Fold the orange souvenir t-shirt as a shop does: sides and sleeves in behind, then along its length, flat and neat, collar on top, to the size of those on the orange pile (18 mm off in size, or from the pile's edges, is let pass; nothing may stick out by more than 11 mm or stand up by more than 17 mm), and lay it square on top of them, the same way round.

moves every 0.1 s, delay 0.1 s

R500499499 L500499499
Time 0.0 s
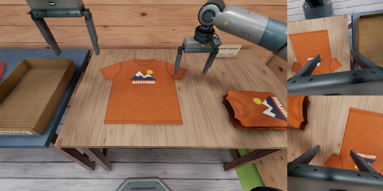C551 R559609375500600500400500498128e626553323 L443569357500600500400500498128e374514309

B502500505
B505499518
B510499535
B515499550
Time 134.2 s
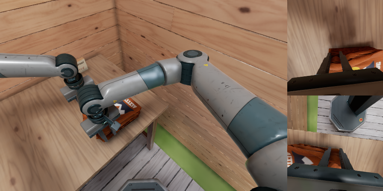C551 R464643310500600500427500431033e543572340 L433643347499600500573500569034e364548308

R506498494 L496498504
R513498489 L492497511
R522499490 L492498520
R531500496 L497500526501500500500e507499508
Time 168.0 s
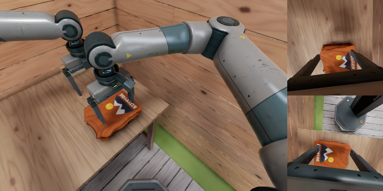C551 R477612323500600500427500432128e558549344 L445612356500600500573500569128e373531314

L498504499
L495508499500500500488e498503499
L493511499
L493512499501500500486
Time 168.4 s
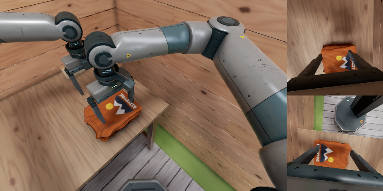C551 R477612323500600500427500432128e558549344 L444614356500600499573500569107e372532314

L493514499
L492516499500500500483
L492517499
L492518499500500500482
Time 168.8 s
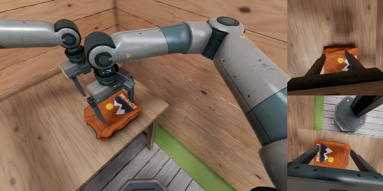C551 R477612323500600500427500432128e558549344 L441620356500600500573500569076e370535312

L493518499
L494518498501500500481
L495518498
L497518498500500501493
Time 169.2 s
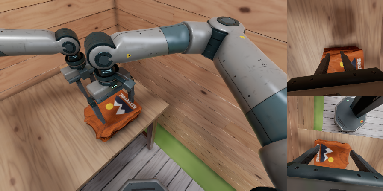C551 R477612323500600500427500432128e559549344 L438627356500600500573500569039e369540311

L499518498e503508504
L501518498500500500500e502507503
L502516497
L503515496
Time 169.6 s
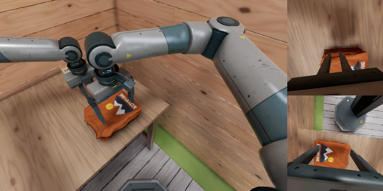C551 R477613323500600500427500432128e558549344 L438634356500600500573500569032e369542312

L503513496
L502512497
L502510499
L502509499
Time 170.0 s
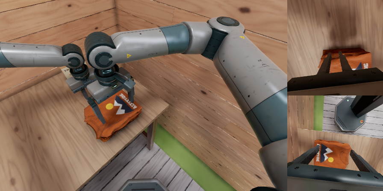C551 R477613323500600500427500432128e559549344 L438639355500600500573500569032e370545313

L501507499
L501505499
L501504499
L501503499
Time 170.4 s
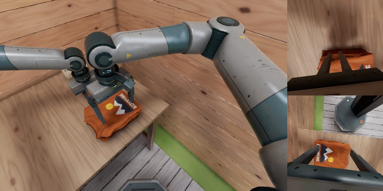C551 R477613323500600500427500432128e558549344 L438642355500600500573500569032e370547313

hold
L501502499
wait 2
L502502498
hold
L503501497
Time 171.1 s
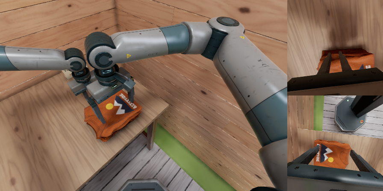C551 R477613323500600500427500432128e558549344 L438642355500600500573500569032e370547314

L504501496
L505502495
L505502495
L505502494
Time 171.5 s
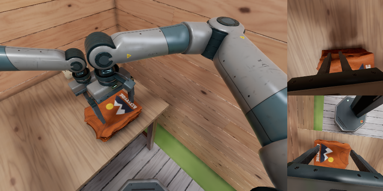C551 R477613323500600500427500432128e559549344 L439642354500600500573500569032e370547314

L505502494
L505502494
L504502494
L504502494
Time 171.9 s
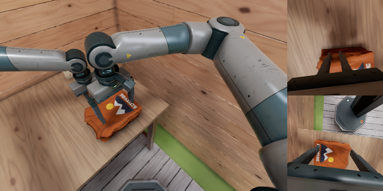C551 R477613323500600500427500432128e559549344 L440642353500600501573500569032e370547314

L505502494
L505502494
L505502494
hold
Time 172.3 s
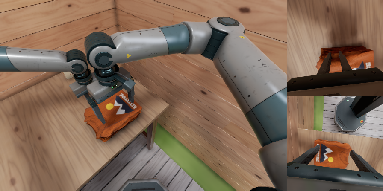C551 R477613323500600500427500432128e559549344 L441642352500600501573500569032e371547314

L503502495
hold
L502501497
L501500498
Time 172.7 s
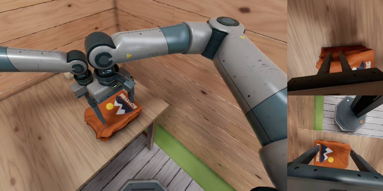C551 R477613323500600500427500432128e558549344 L442642352500600500573500569032e371547314

L501499498
L500496499
L499494500
L499491501
L498489502500500500511
L498486504
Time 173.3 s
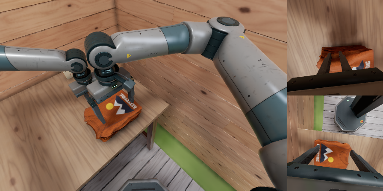C551 R477613323500600500427500432128e558549344 L441640352500600500573500568034e370546313

L497483505500500500513
L497480506e500488499
L497478506500500500516
L499476506
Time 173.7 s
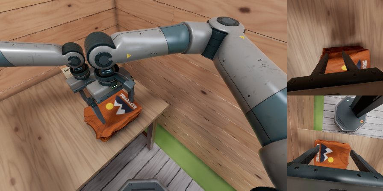C551 R477612323500600500427500432128e559549344 L440634354500600500573500568069e370541313

L502476504500500501518
L504475503
L506475501500500500516
L508475501500500500500
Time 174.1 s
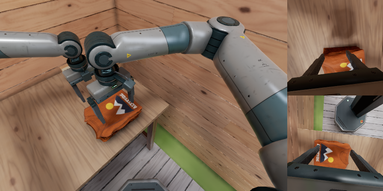C551 R477612323500600500427500432128e558549344 L440626356500600500573500568103e370537313

L509476500500500500513
L510478500
L510479499500500500509e507488504
L510481499
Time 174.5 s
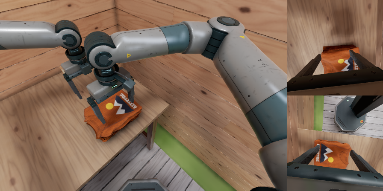C551 R477612323500600500427500432128e558549344 L443617356500600500573500569127e372533313

L509484498
L506490498
hold
hold
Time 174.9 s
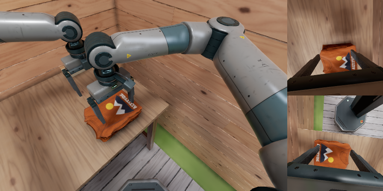C551 R477613323500600500427500432128e558549344 L445613356500600500573500569128e373531314

L501499499
hold
R502500499500500501494 L502499499500500500496
R505503498 L502499500
R508506497500500500491 L503499501500500500495
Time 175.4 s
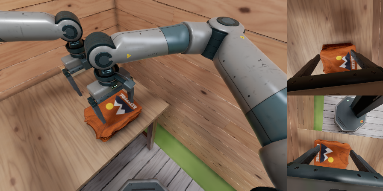C551 R477613323500600500427500432122e559549344 L446613356500600500573500568124e373531314

R511509496 L504499502
R513511496500500500490 L504499502500500501494
R515513495 L504499503
R515515495500499500487 L505499503500500500494
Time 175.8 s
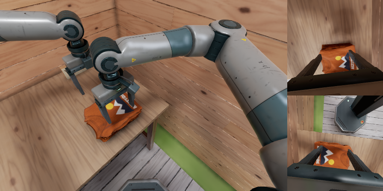C551 R481617322500600500427500432103e563552344 L447613357500600500573500568113e375531315

R515517495 L506500504
R514519496500500500488 L506500504500500500492
R513520496 L506500505
R512520497500500500488 L507500505501500500492
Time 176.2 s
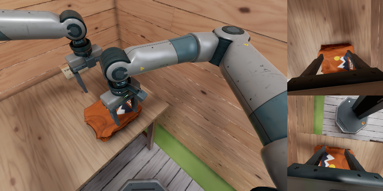C551 R486623321500600500427500431078e567557344 L448613359500600500573500569099e377531317

R509521497 L507500505
R506521499 L507500506500500500492
R503522499 L508501506
R503522500 L508501507500500500491
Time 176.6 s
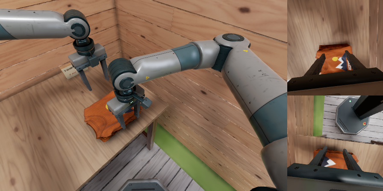C551 R488631320500600500427500431066e570562343 L450613361500600500573500569083e379532319

R502520500 L509501507
R502519500 L509501508501500500491
R501518500 L510502508
R501517500 L510502508500500500492
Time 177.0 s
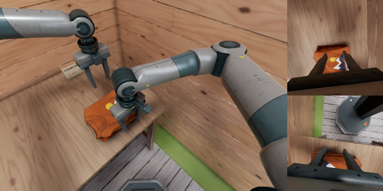C551 R489639320500600500427500431066e570567342 L453614364500600500573500569065e382532321

R501515499 L510502509
R500512500 L511502509500500500494e514500509
R499507501 L512502509
R498503502 L513503508501500500494
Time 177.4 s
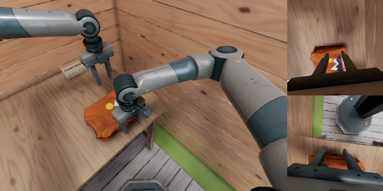C551 R489644321500600500427500431066e570570342 L457615368500600499573500568051e386532324

R497499502 L513504508
R497498502 L514505507500500500494
R497497503 L515505507
R497497503 L516506506500500500494
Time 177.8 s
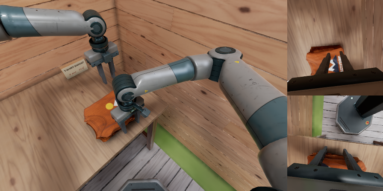C551 R487644322500600500427500431066e569570342 L461617371500600500573500569039e391533327

R497496503 L516507506
R497496503 L516507506501500500495
R497497503 L517506505
R497498502 L517506505501500500496
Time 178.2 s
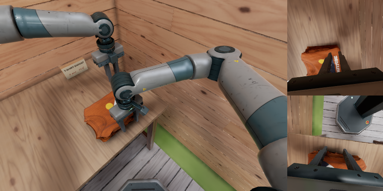C551 R486644323500600500427500431066e568569342 L467620374500600500573500568028e397536330

R498499502 L516507504
R498499502 L516507504500500500495
R498499502 L515506504e517505508
L515506504500500500497e516504507
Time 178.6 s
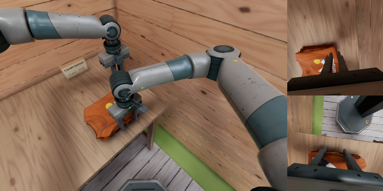C551 R485643324500600500427500431066e567569342 L473623376500600500573500569019e402538333

L514505503e515502506
L512505503500500500497e514506506
R503499497 L511504503e513504505
R506498494 L510505502e512506505
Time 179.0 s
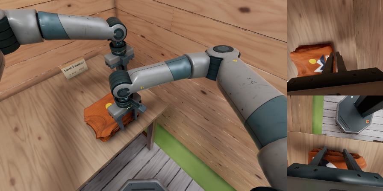C551 R485643325500600500427500431066e567569342 L477625377500600500573500568013e407538335

R509497491 L509504499
R509495489500500500505 L508504495
R507491490 L507504493501500500500
R504488493500500500508 L507506492
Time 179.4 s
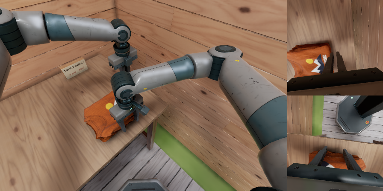C551 R487642322500600500427500431071e569569342 L480627377500600500573500568013e409539336

R503484495 L507507491
R502482495500500500508 L508508491
R501479494 L508509491
R500477494500500500510 L508510491
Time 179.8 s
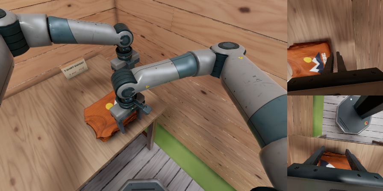C551 R488637320500600500427500431086e569565343 L483630374500600500573500569013e410541336

R498475495 L507511492
R497474495500500500510 L506512493
R495473496 L506512493
R495474496500500500509 L505512494
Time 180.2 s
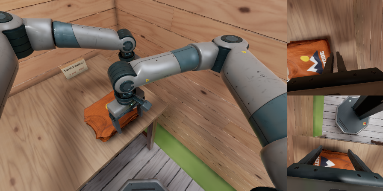C551 R487628319500600500427500431106e568559343 L485635372500600500573500569013e411544337

R493475497 L504512495
R493476498500500500507 L503513495
R492478499 L503513496
R492480500500500500506 L503512496
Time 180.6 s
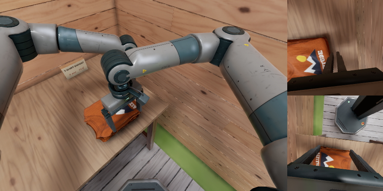C551 R485619318500600500427500431122e565553344 L487639370500600500573500568013e412547337

R492483500 L502509498
R493485500 L501508498
R496490499 L499505497e501500500
R498495499 L497502494e497499499
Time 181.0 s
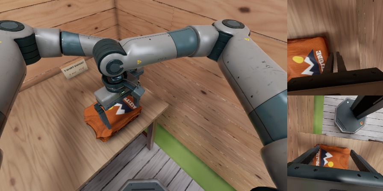C551 R482613318500600500427500431128e562550344 L487643370500600500573500568013e413549338

L495499494
L495498494
L495499495
L496499495
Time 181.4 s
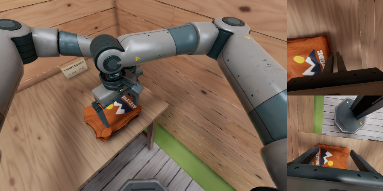C551 R481612318500600500427500431128e562549344 L485643368500600500573500569013e411547337

L497499495
L498499496
L497499496
L497499496
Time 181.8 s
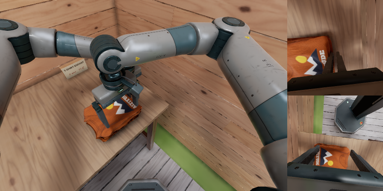C551 R481612318500600500427500431128e562549344 L484643367500600500573500568012e410547336

L497499496
hold
hold
hold
